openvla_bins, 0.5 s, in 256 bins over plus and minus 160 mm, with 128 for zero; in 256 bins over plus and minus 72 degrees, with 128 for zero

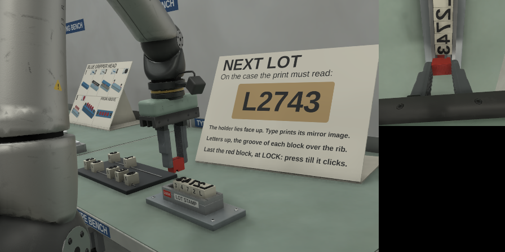R -28 63 787, 10 98 19, -72 20 -66, 27. Camera 1150, -10 -98 -19

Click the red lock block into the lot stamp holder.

126 131 130 129 132 128 0
